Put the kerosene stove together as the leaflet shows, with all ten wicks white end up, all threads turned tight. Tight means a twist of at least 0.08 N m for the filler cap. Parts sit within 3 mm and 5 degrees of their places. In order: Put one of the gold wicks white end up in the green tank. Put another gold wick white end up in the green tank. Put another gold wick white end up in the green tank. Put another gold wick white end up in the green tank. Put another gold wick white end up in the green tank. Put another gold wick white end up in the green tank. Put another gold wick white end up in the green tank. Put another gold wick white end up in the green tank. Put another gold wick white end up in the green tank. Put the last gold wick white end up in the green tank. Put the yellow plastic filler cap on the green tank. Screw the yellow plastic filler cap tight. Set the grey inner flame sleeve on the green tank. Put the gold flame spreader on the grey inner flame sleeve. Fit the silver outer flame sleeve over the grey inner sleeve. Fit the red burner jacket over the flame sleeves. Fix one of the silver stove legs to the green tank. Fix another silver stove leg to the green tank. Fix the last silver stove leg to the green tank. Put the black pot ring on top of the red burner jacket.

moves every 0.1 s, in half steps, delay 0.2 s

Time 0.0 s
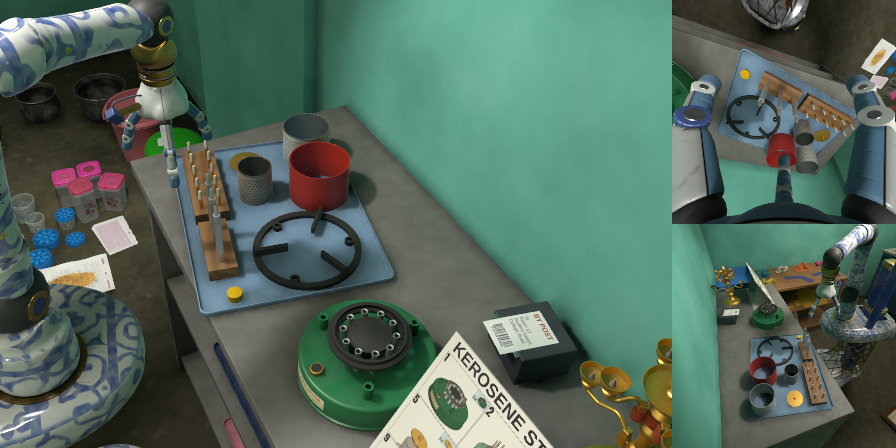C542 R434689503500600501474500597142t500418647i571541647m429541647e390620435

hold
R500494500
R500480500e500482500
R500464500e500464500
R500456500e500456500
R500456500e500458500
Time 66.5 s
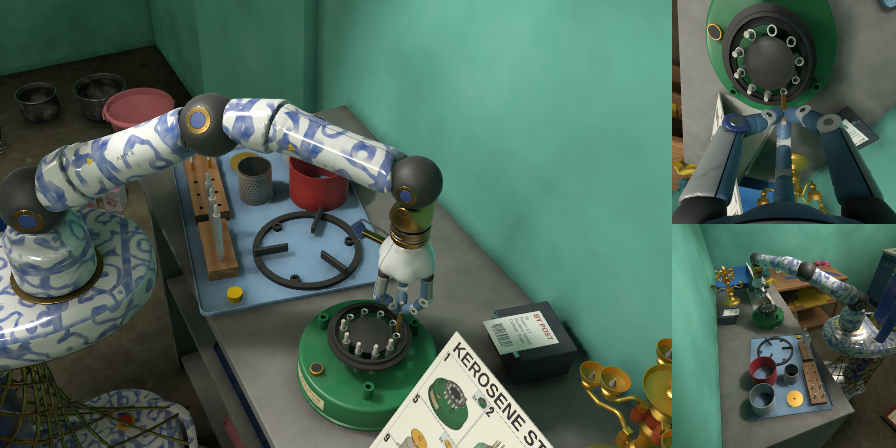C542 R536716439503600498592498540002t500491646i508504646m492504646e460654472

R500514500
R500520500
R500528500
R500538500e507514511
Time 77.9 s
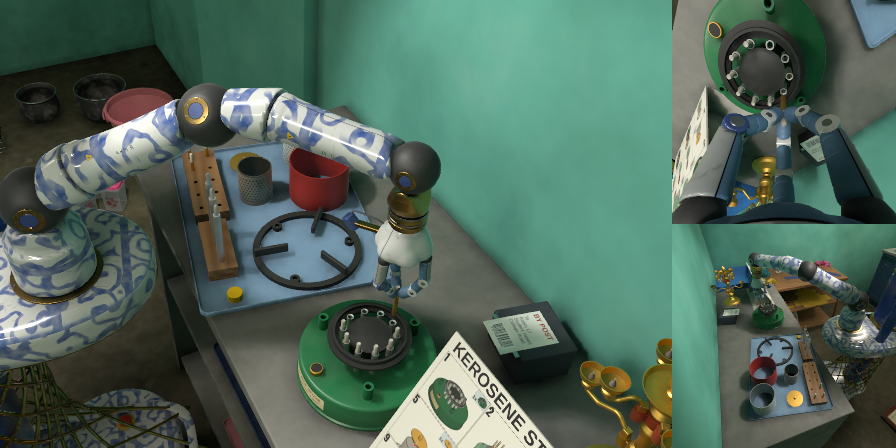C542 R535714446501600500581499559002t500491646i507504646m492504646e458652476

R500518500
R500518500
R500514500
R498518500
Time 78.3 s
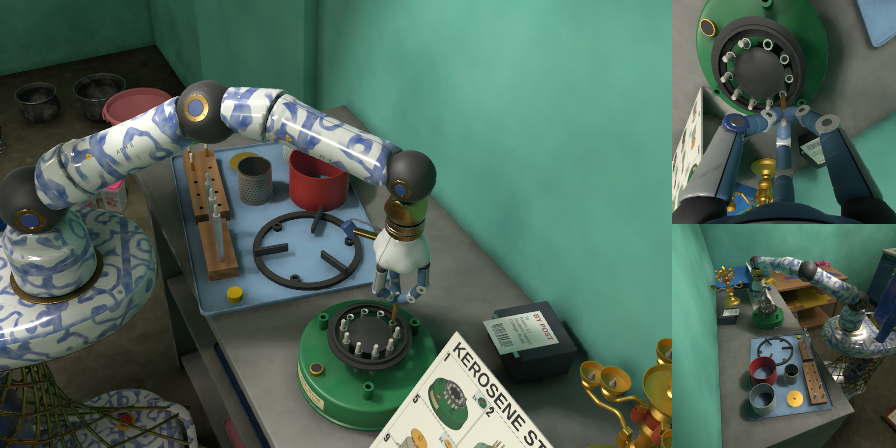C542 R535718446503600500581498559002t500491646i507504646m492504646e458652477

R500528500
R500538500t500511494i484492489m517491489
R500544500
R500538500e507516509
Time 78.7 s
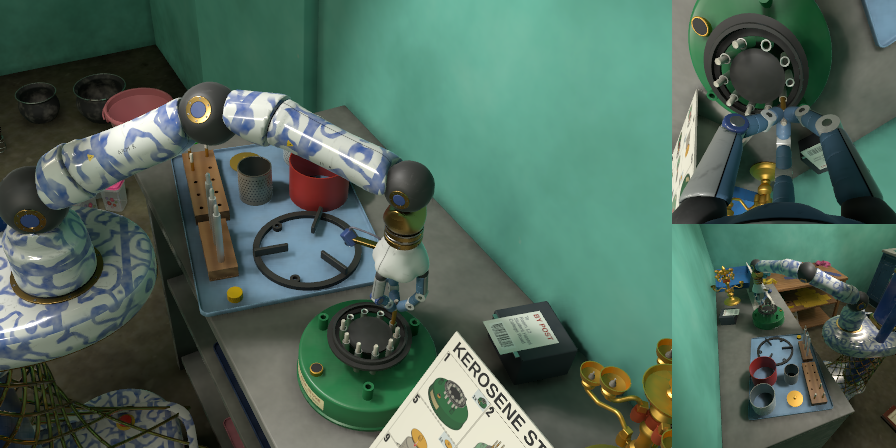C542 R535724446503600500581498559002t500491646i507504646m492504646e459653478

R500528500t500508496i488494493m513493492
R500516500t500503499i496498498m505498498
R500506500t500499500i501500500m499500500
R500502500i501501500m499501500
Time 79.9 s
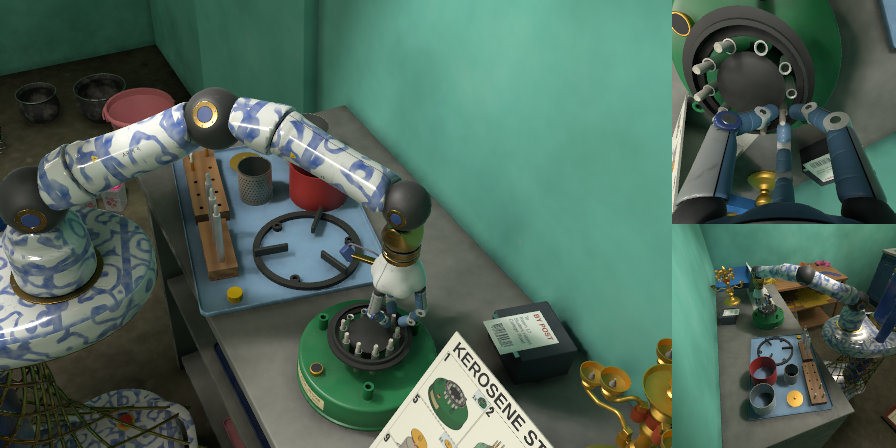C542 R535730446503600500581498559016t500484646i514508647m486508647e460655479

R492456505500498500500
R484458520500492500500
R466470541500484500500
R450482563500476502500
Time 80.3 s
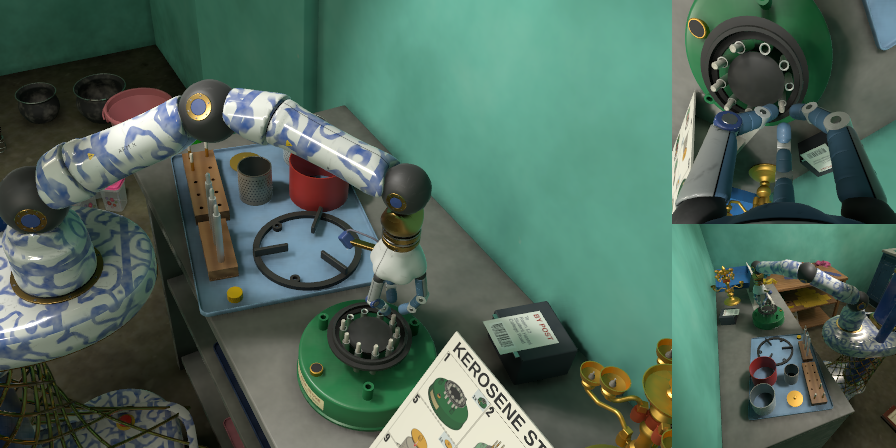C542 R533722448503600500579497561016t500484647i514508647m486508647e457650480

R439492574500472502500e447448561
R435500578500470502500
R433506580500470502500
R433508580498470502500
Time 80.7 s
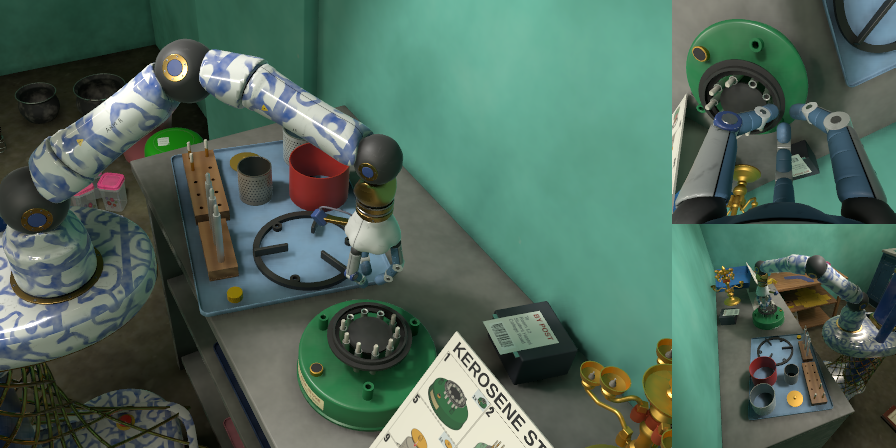C542 R521720463503600501566497575016t500484647i514508647m486508647e446638492

R433508580498470502500
R433506582500470502500e439464534
R433506580500470502500
R433508580500470502500
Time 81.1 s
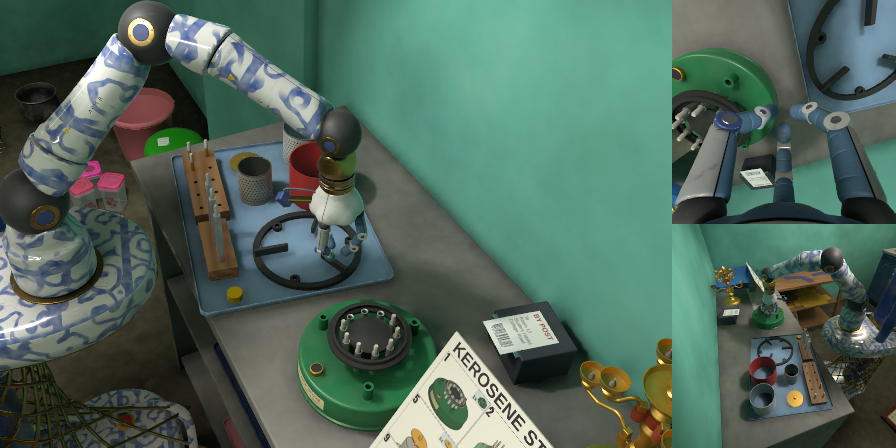C542 R506722481502600501547498588016t500484647i514508647m486508647e432629500

R435508578500470502500
R435506580500470502500
R435506580500470502500e447480513
R433506580500470502500
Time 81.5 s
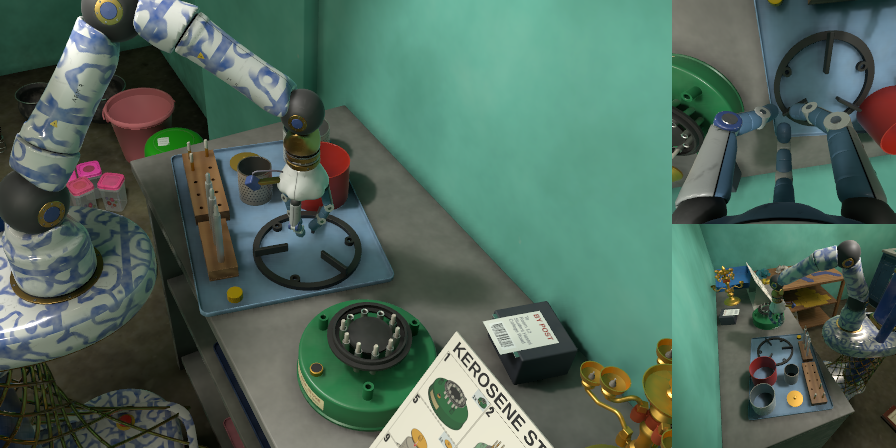C542 R491723498502600501525499597016t500484647i514508647m486508647e419622503

R433508580500470502500
R435508578500470500500
R435508578500472500500
R433506580500472502500
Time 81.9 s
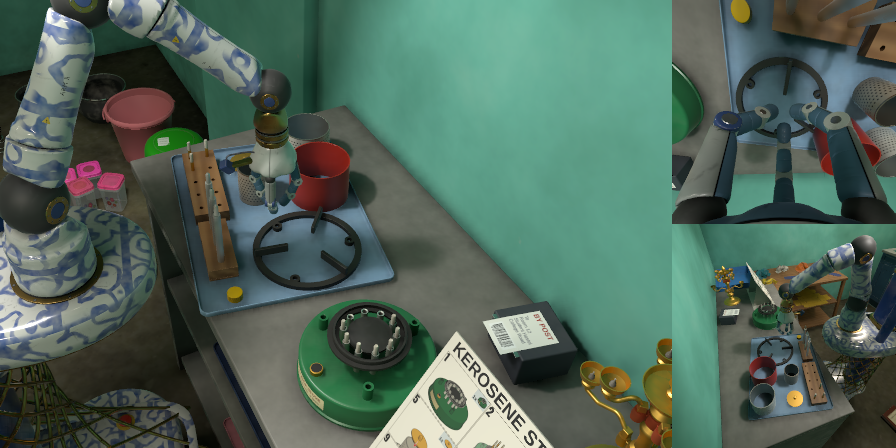C542 R476725516502600501503499600016t500484647i514508647m486508647e408618504

R435506580500470502500e465498513
R435508580500470502500
R433508580500470502500
R435506578500470502500
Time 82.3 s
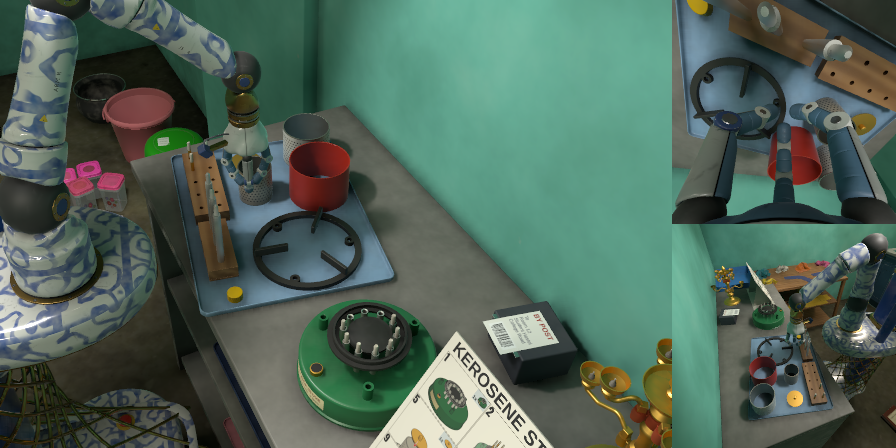C542 R462727533501600500480500598016t500484647i514508647m486508647e400617507

R435506578500470500500
R433508580500470500500
R433508580500470502500e474510526
R435508580500470502500e475514530
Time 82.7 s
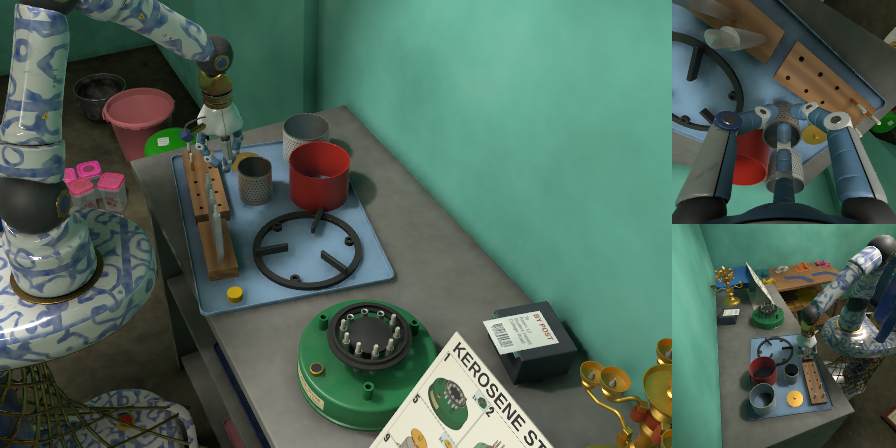C542 R447728551501600500459501591016t500484647i514508647m486508647e395618510

R435508580502470502500e477516530
R439512574502472502500e481516530
R447518561500476500500e487518529
R462524546500482500500e492518525
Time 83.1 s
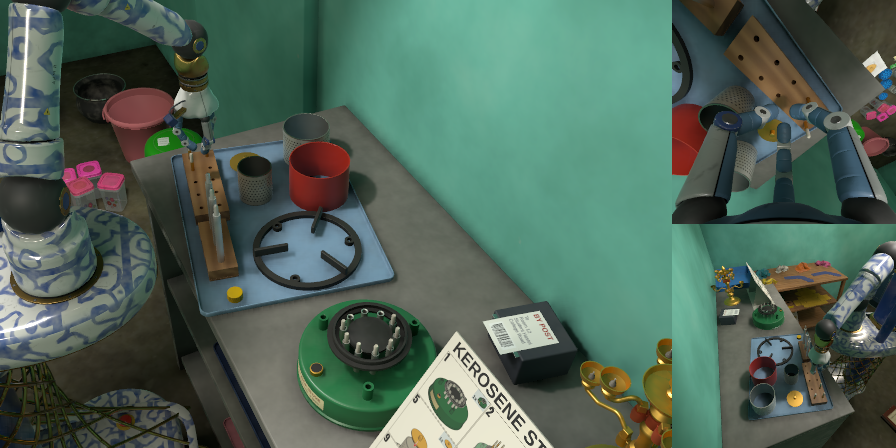C542 R433730568500600500439500580016t500484647i514508647m486508647e389621517

R480524524e498514518
R495518509e501508510
Re500504504
R500502500
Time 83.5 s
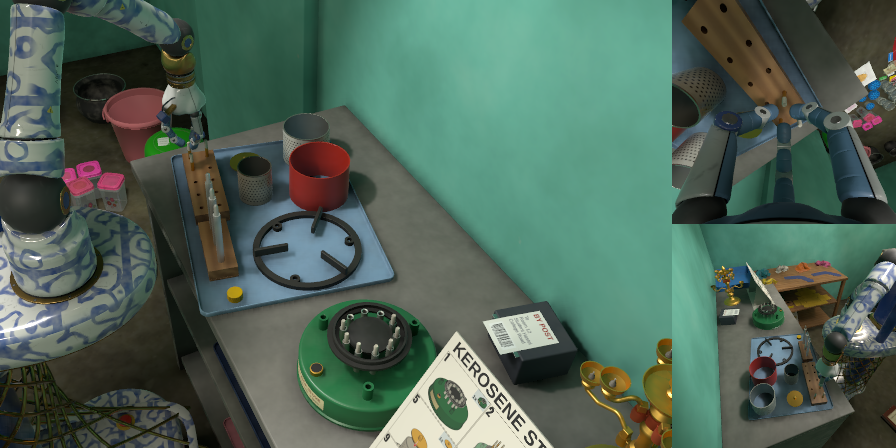C542 R427735574500600499433500575016t500484647i514508647m486508647e388625522

R500500500500498500500
hold
hold
hold
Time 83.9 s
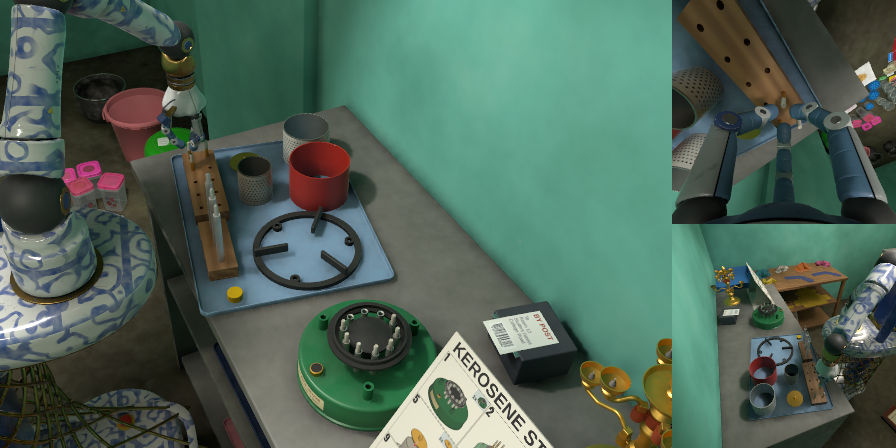C542 R427736574500600500433500574016t500484647i514508647m486508647e388625522

R500510498502502500500
R500522498
R502530500
R502534500t500503500i498499500m503499500
R500530500t500505500i496498500m504497500
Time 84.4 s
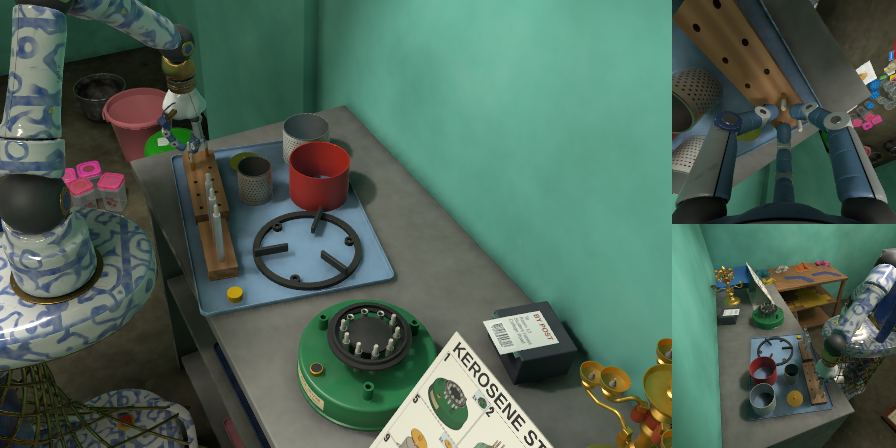C542 R427739574500600500433500574016t500484647i514508647m486508647e389626523

R500522500t500505500m504497500
R500512500t500505500i496497500m505497500
Rt500505500i496497500m505497500
Rt500505500i495497500m505497500
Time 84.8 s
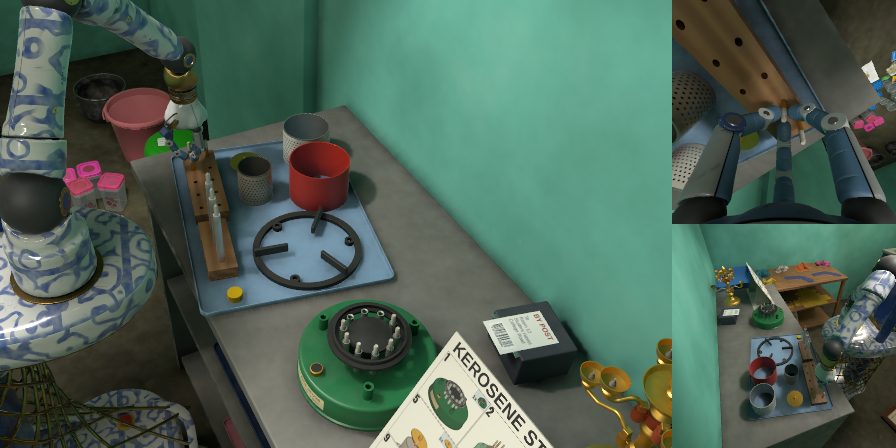C542 R427745574500600500433500575008t500489647i511506647m489506647e390629526

R500496498t500503498i496498497m504498497
R500476500t500507495i489494493m511494493
R502454498t500512492i484491488m516491488
R511442485500504500500i484491489m516491489
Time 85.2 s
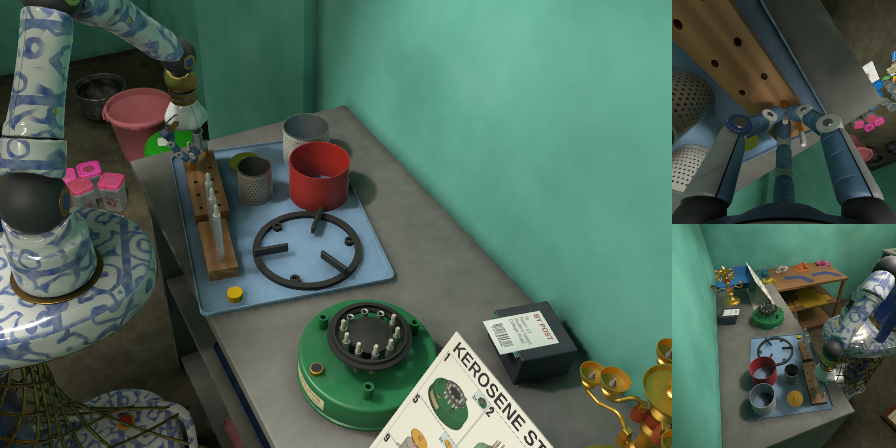C542 R427744574500600500433500575004t500491647i509505647m491505647e390627525

R525442470500510500500
R549450441500518500500e506470459
R571460415500526500500e516472456
R579470400498530500500e524476456
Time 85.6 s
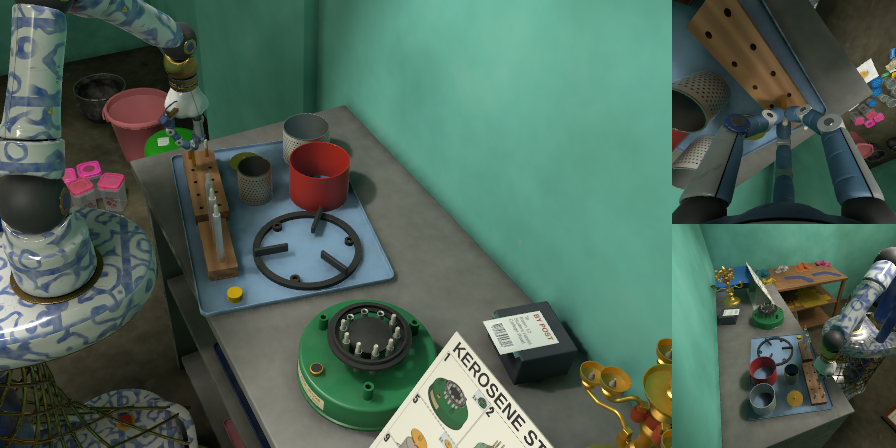C542 R431732570500600501437499578002t500492646i508504646m492504646e390621516

R585476396498530500500e528482459
R585478396498530500500e529486465
R585478396500532500500e529490471
R585478396500532500500
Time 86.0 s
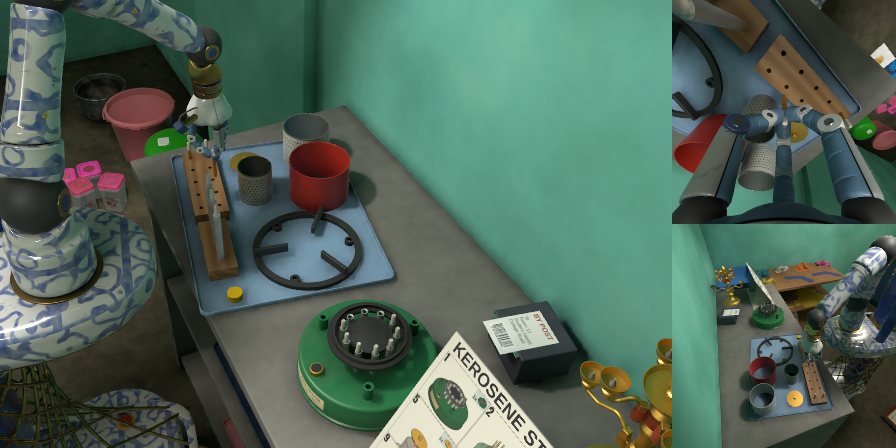C542 R449726548500600501456499590002t500492646i508504646m492504646e396616507

R585478396498532500500
R585478396498530500500
R585480396498530498500
R585480398498532498500e544514500
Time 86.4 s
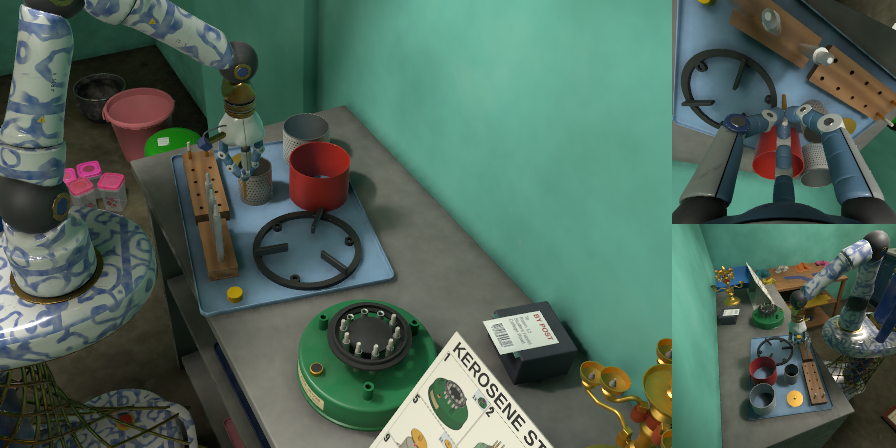C542 R470720523499600501481499598002t500492646i508504646m492504646e404616502

R585478398498532500500e551518503
R585478398498530500500e558522499
R585480396500530498500e564526492
R585480396500532498500e569530488
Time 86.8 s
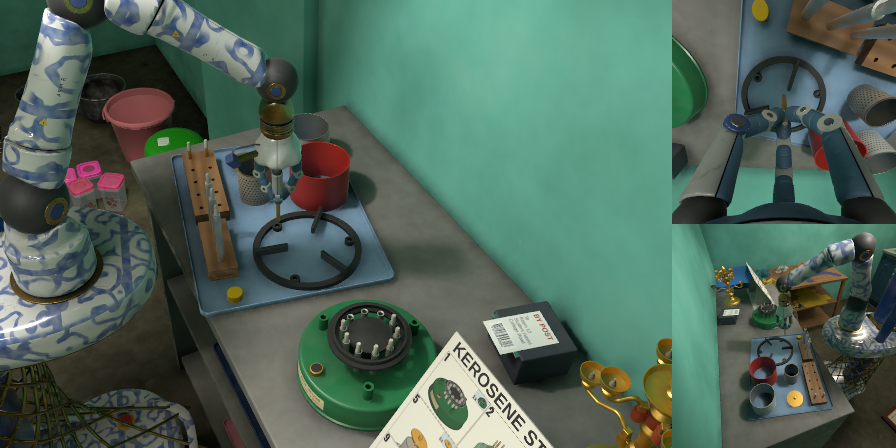C542 R487716503499600501502499600002t500492646i508504646m492504646e415619501

R585478396500532498500e575536483
R585478396498532498500
R583480396498530498500
R583480398500530498500
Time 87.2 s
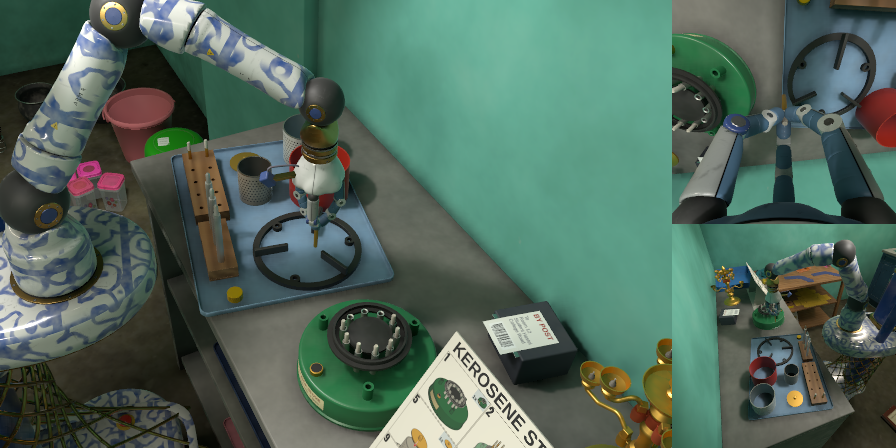C542 R506712480500600501526499597002t500492646i508504646m492504646e432628497

R583482400500530498500
R572494413500526498500
R556506431500522498500i484493490
R533516461500512498500
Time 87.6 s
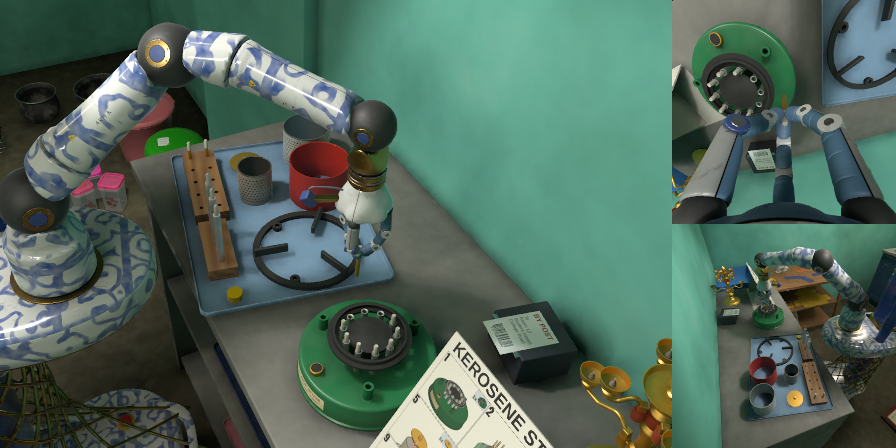C542 R525708456499600500549500587002t500492646i508504646m492504646e450640484

R513522487500504498500e514520497
R502516498
R500506502
R500502500
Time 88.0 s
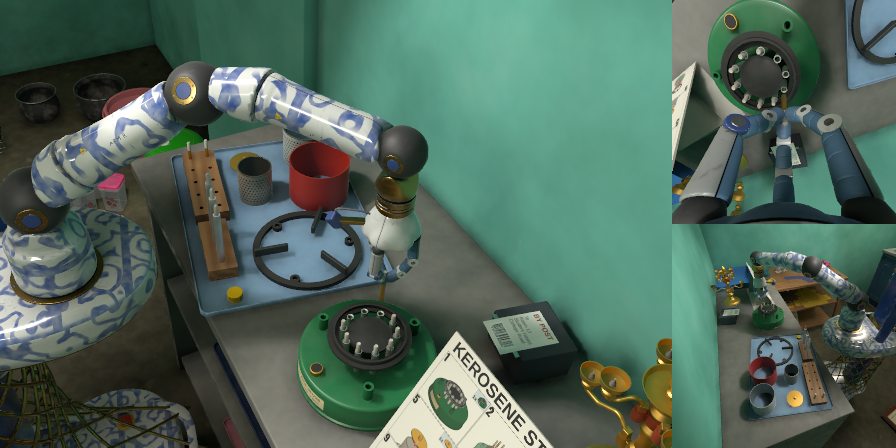C542 R530711451500600500554500584002t500492646i508505646m492504646e454646481

hold
hold
hold
R500508500500500498500
R500514500502500496500
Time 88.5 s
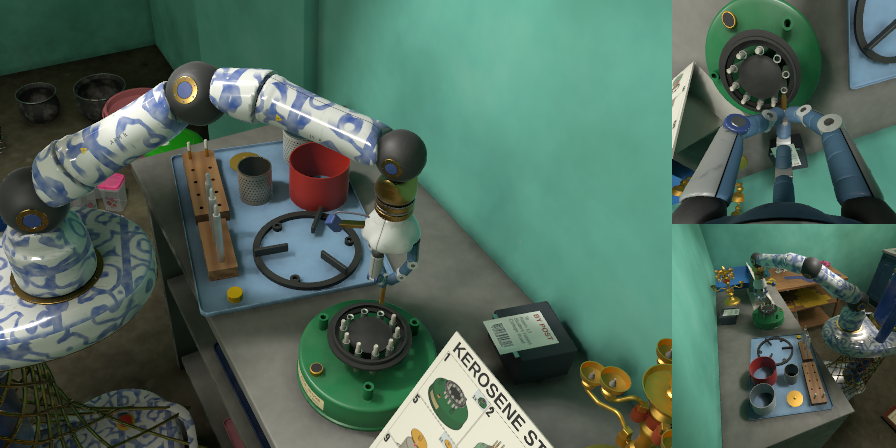C542 R530712451500600500554500584002t500492646i508505646m492504646e454646481

R500516500
R500516500502500498500
R500518500
R500518500500500498500
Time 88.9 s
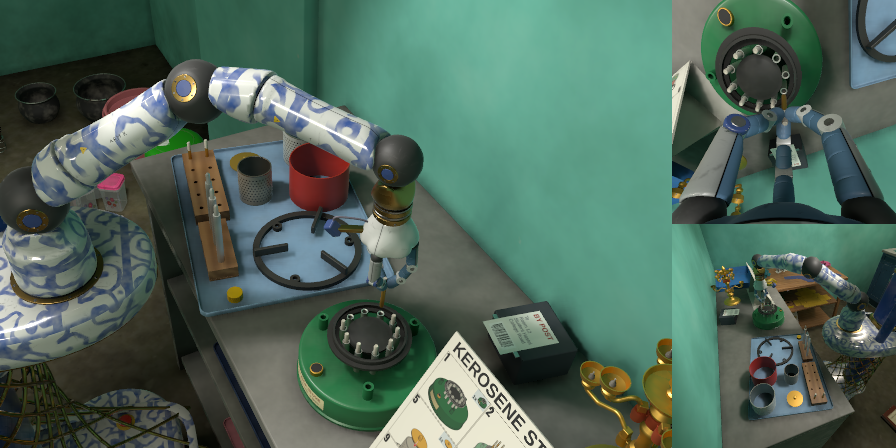C542 R530715451502600501554498584002t500492646i508505646m492504646e454645482

R500518500
R498516500
R500520500
R500526500
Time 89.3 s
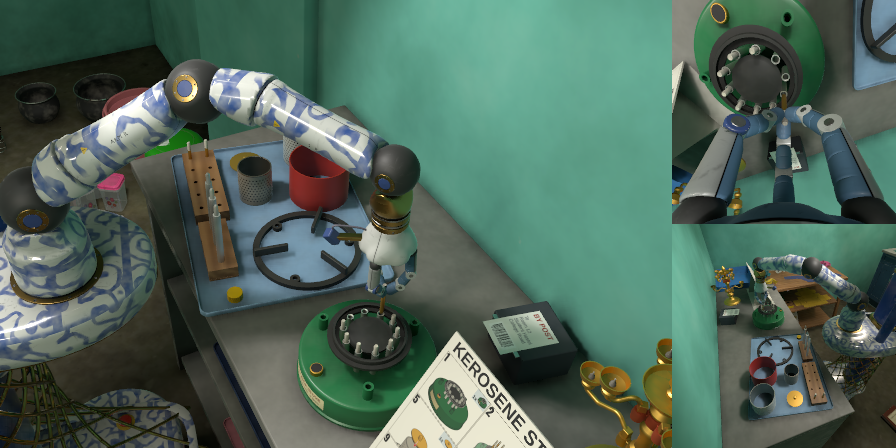C542 R530719451503600501554497584002t500492646i508505646m492504646e454646482

R500538498
R500544498
R500538500
R498528500t500508496i488494493m513494492
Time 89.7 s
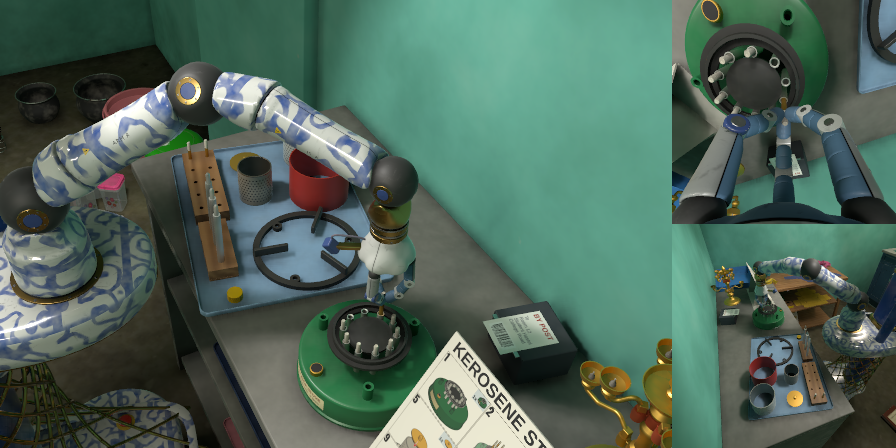C542 R530726451503600501554497584002t500492646i508505646m492504646e455648483

R498516500t500503499i496498498m504498498
R500506500t500499500i501500500m499500500
Rt500499500i501501500m499500500
Rt500498500i501501500m499501500
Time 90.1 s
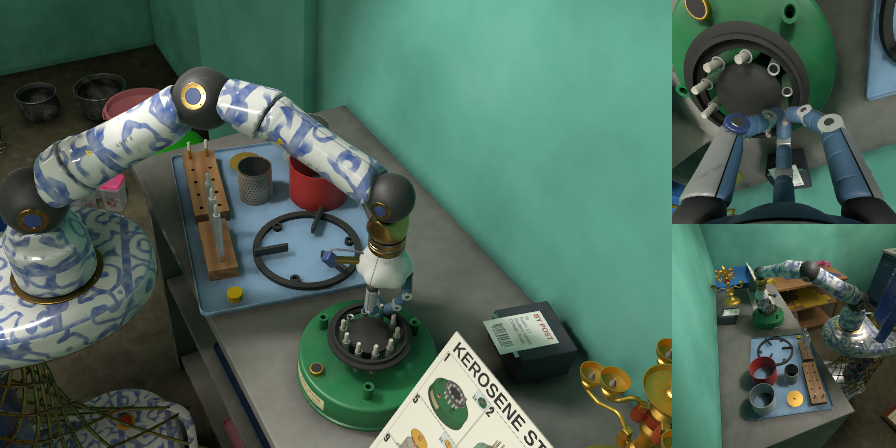C542 R530731451503600501554497584003t500491646i509505646m491505647e456649483

Rt500498499i502501499m498501499
Rt500495500i504502500m496503500
Rt500495500i504502500
hold
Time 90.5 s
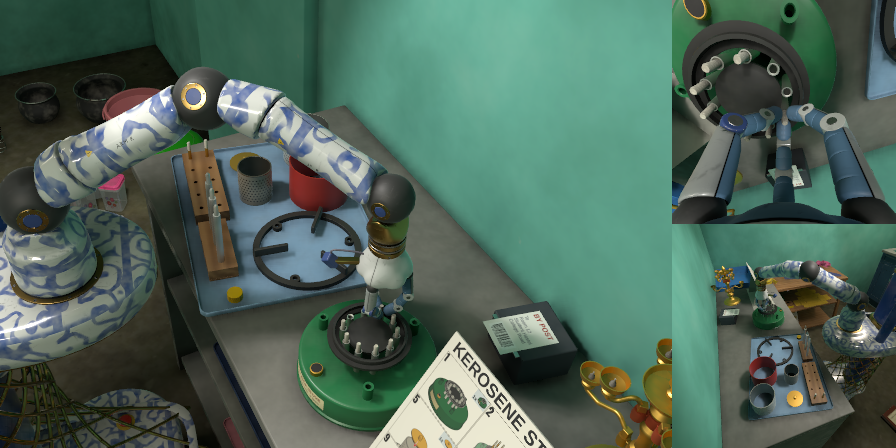C542 R530731451503600501554497584009t500488646i512507646m489506646e456649483

hold
hold
hold
R500482500
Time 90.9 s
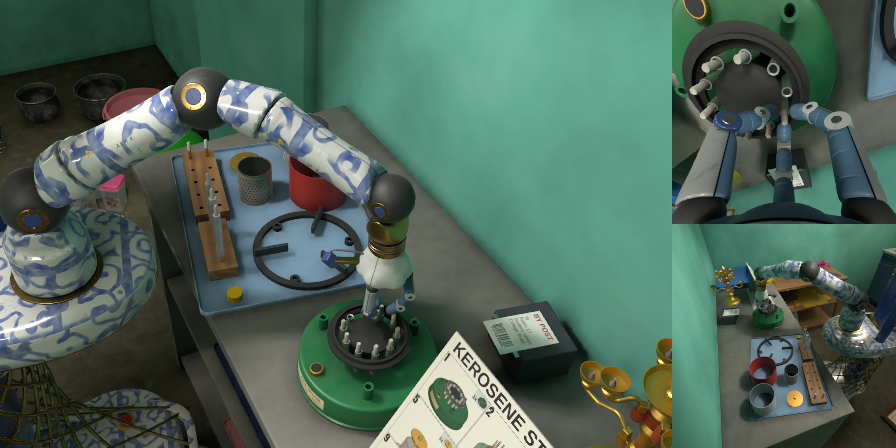C542 R530731451503600501554497584016t500484646i514508646m486508647e456649483

R500464502t500499501e494492505
R496454504500498500500
R491456515500494500500
R475464536500486500500
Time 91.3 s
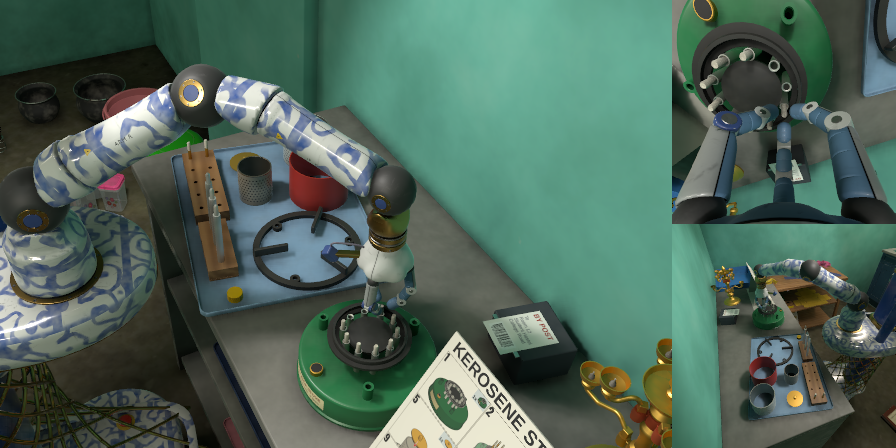C542 R530725451503600501553497585017t500483647i514508646m486508647e455647483

R459478558500478502500
R449490575500470502500
R443498582500466500500e444456549
R440504586498466500500e442458547
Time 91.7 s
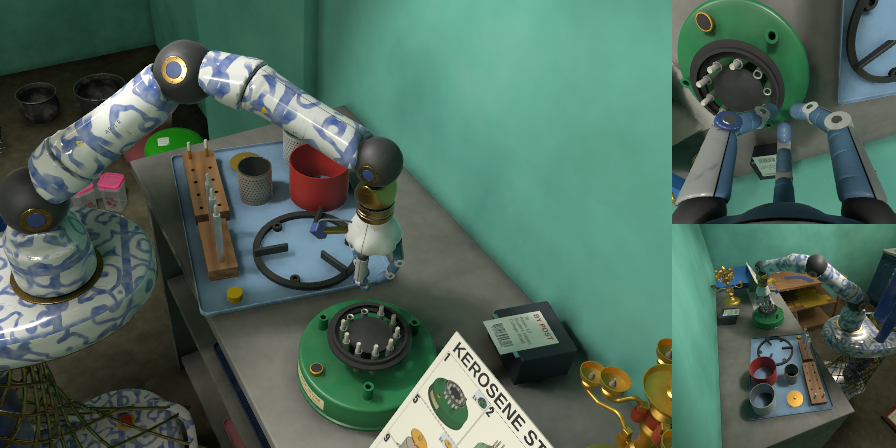C542 R522720463503600502539497592017t500483647i514508646m486508647e446638490

R440506588498466502500e443462537
R442508586500466502500e447466531
R442508586500466502500
R442506586498466502500
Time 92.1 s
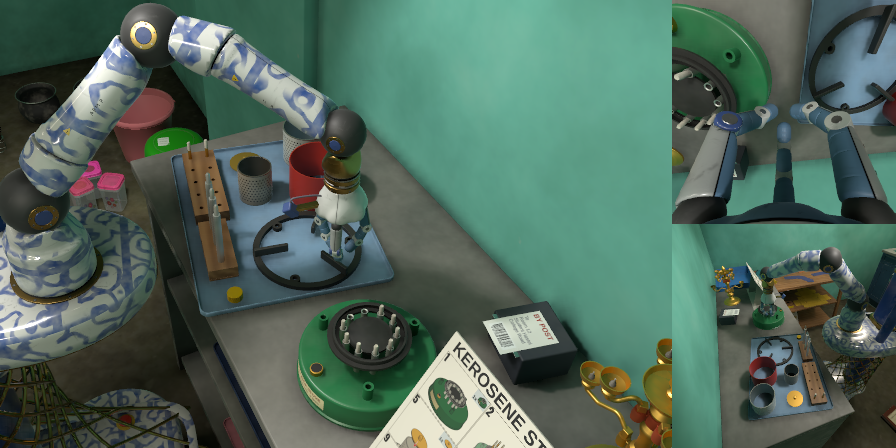C542 R509721481503600502514498599017t500483647i514508646m486508647e433629499

R442506586500466502500
R442508586500466502500
R442508586500466502500e453484518
R442508586500466502500
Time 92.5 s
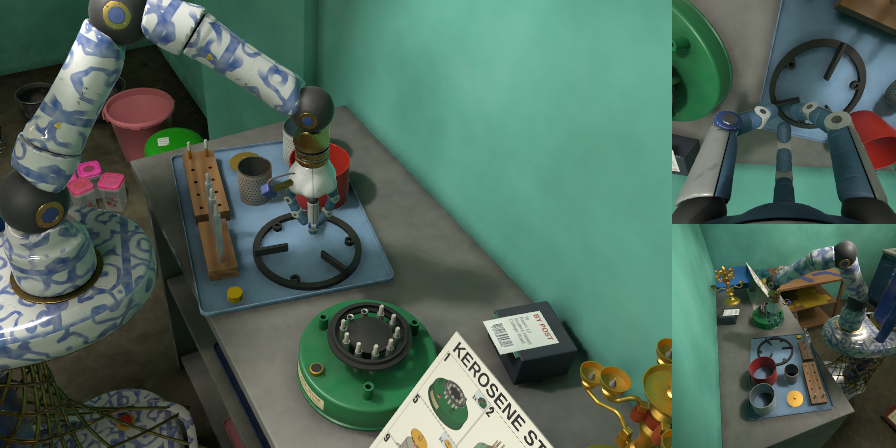C542 R495723500502600502488499599017t500483647i514508646m486508647e422623502

R442506586500466500500
R441506584500466500500
R440506586500466502500
R442508588500466502500e468498519
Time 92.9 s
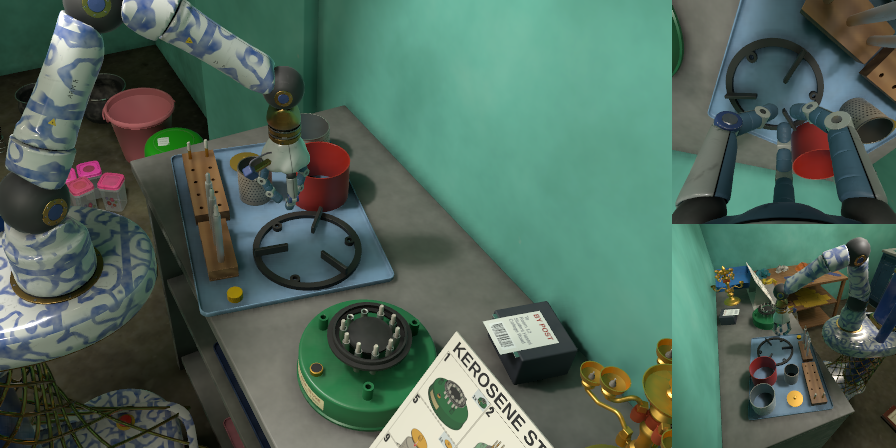C542 R482724519502600502463499593017t500483647i514508646m486508647e413620505

R442508586500466500500
R440508586500466500500
R442506586500466502500
R444508586500466502500
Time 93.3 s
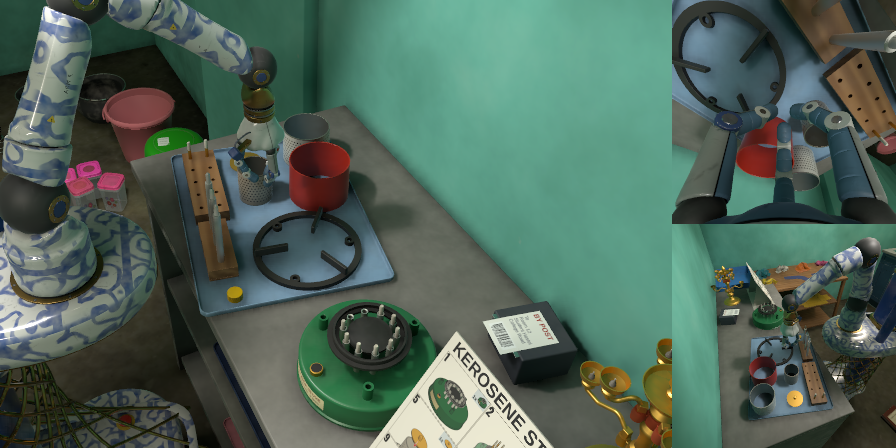C542 R469726538501600501440500580017t500483647i514508646m486508647e406620509

R442508586500466500500
R442508586500466500500e477512530
R442508586500466502500e477516534
R442508586500466502500
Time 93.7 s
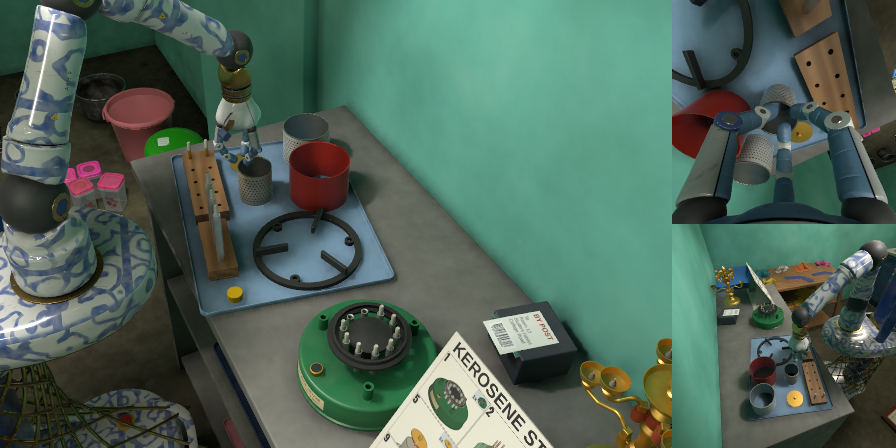C542 R456728557501600501422500562017t500483647i514508646m486508647e401622514

R441508584500466500500
R442508586500466500500
R443510584500468500500
R450516573500472500500
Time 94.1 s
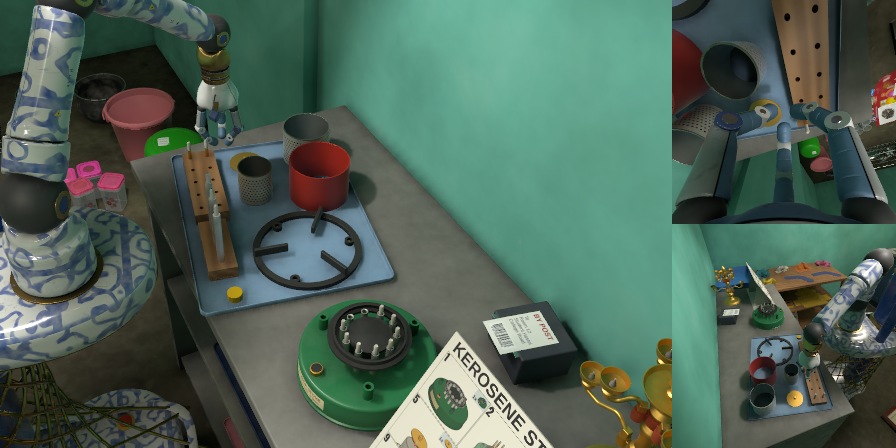C542 R443730575500600500408500540017t500483647i514508646m486508647e398626522

R461520558502478502500
R475522534502486502500e492520523
R491522513502494500500
R498514502
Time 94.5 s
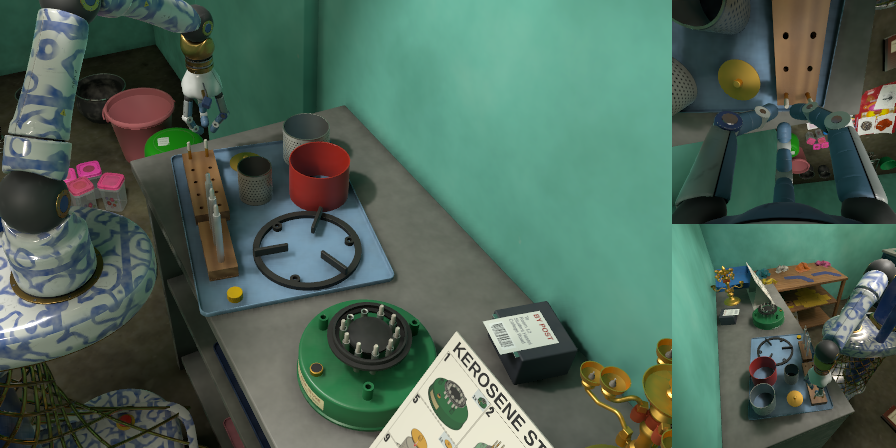C542 R434734588500600499403500524017t500483647i514508646m486508647e396632529

R500504500
hold
hold
hold
hold
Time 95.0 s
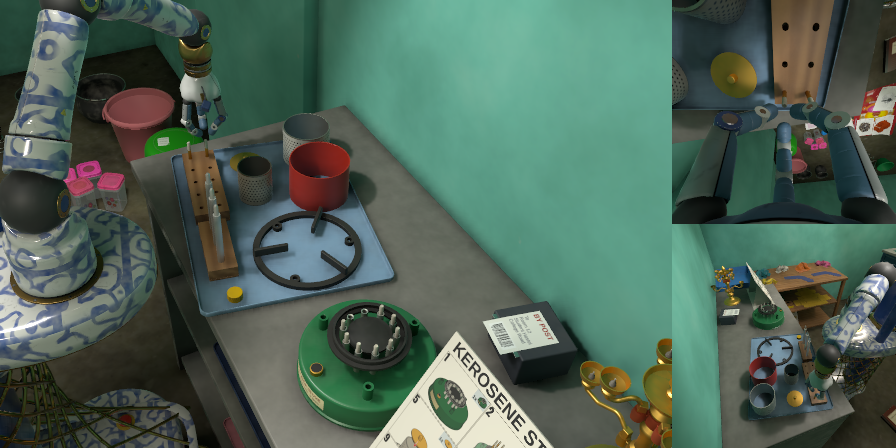C542 R434736589500600500403500523017t500483647i514508646m486508647e396632529

hold
R500510498
R500522498
R502530498
R502534500t500504500i498499501m503498500
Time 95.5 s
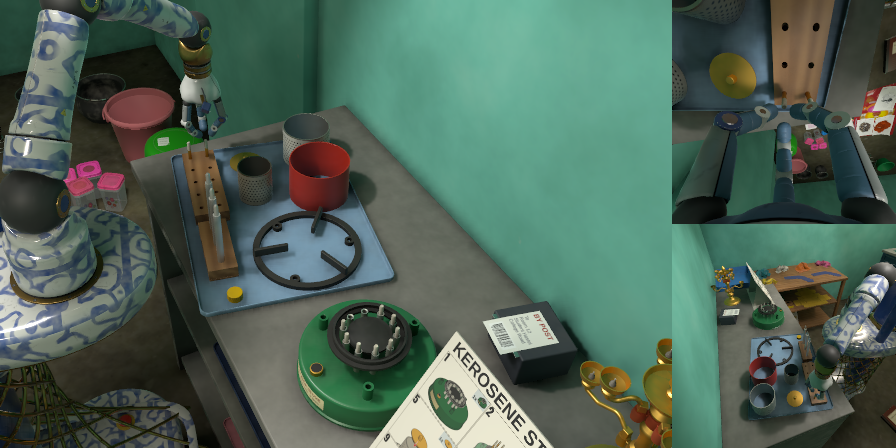C542 R434738588500600500403500523017t500483647i514508646m486508647e396633530

R500530500t500506500i496498501m505497500
R498520500t500506500i496498500
R498510498t500506499i494497499m505497499
R500502500t500506499i494497499m505497499
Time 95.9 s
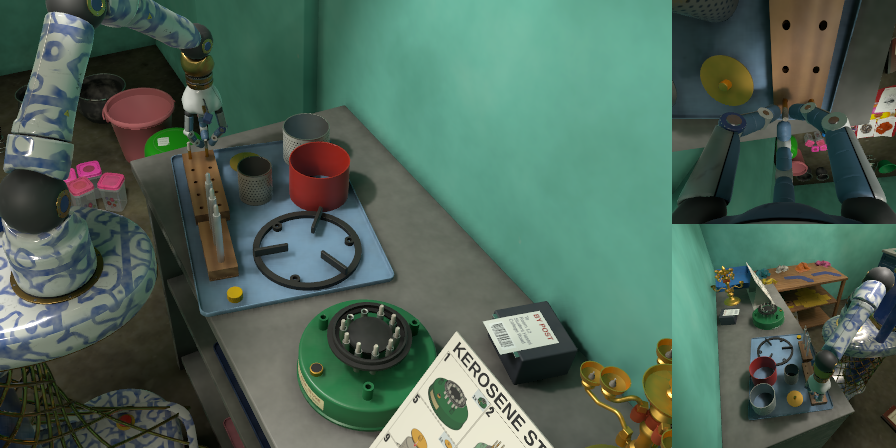C542 R434744588500600500403500523008t500489647i512507647m490506647e397636532

Rt500502499i499499499m501499499
R500496500t500505497i493496496m507496496
R500474500t500509494i487492491m513493491
R502450498t500513493i483490489m517491489
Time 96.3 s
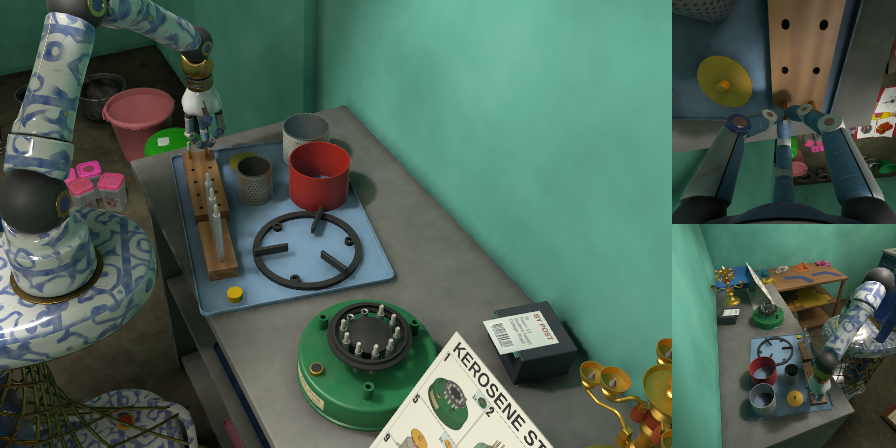C542 R434745588500600500403500523004t500491647i510506647m491505647e397636532

R510430483498504500500
R523420464498510500500t500511494
R542428432500518500500m515492490e499454448
R562444406500524500500e505456443
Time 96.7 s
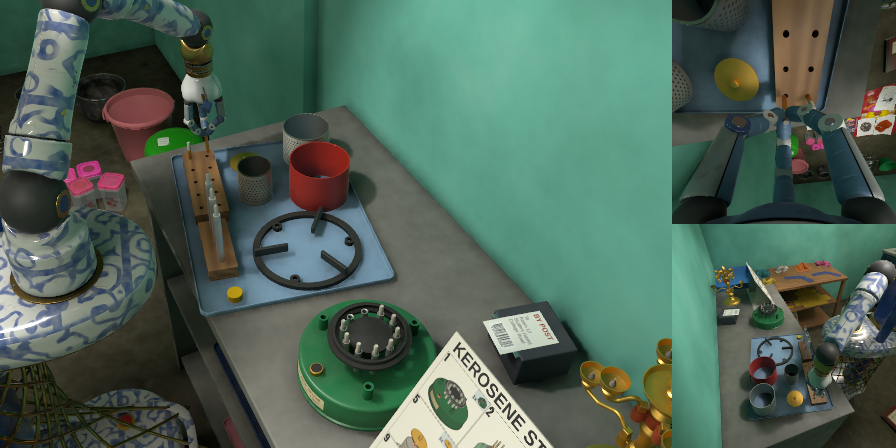C542 R436731585500600500404500527002t500493646i509505646m492504646e397629525

R570460391500528502500e515462444
R574474387498530502500
R574480385498532500500
R572484385498532500500
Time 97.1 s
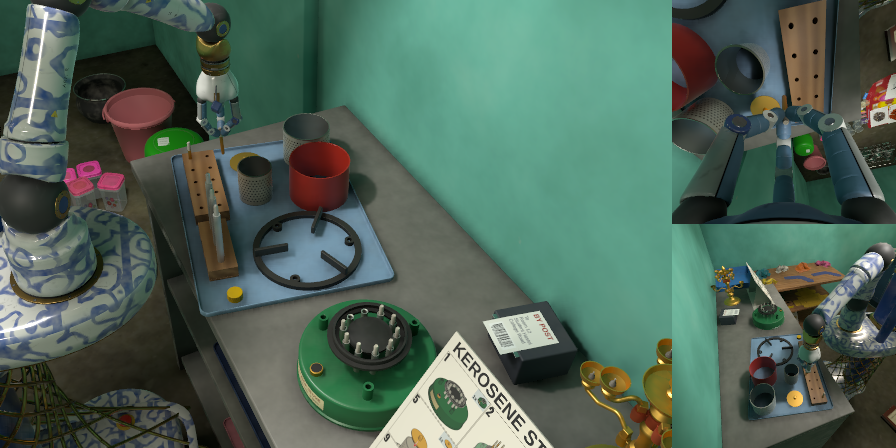C542 R453721559499600501412499548002t500493646i509505646m492504646e399620513

R572484385498532500500
R574484385498532500500e519492470
R574484385498530500500
R574484385498530498500
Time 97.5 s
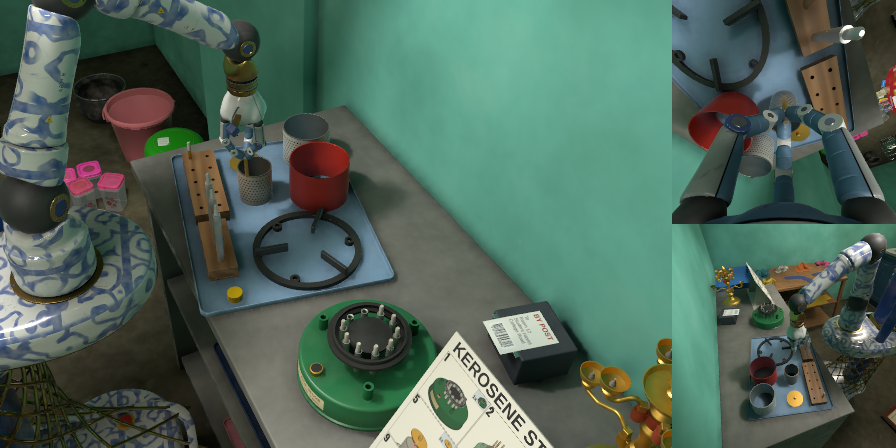C542 R467718537499600501424499566002t500493646i509505646m492504646e404617504

R574484387498532498500
R572484387498532500500
R574484387498530500500e543512492
R574484385498530500500i483491489m516493490e548518494
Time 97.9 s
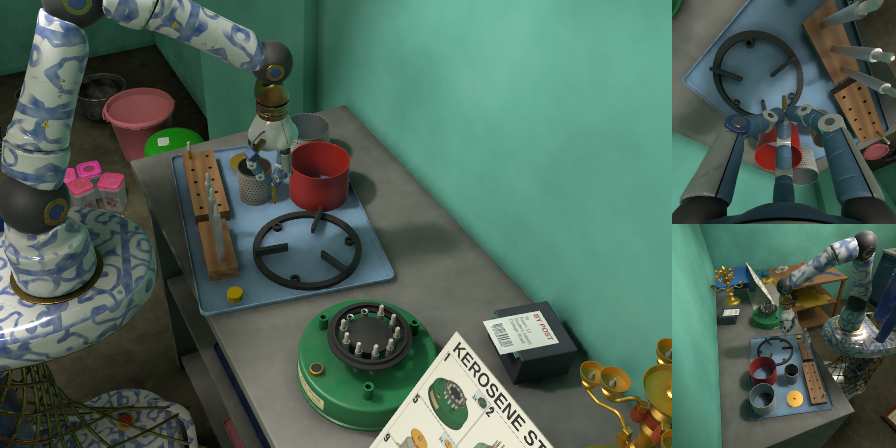C542 R483714513499600500442499581001t500493646i509505646m492504646e411617499

R572484387500530498500e555522489
R574484387500532498500
R574484387498532498500
R574486387498530498500
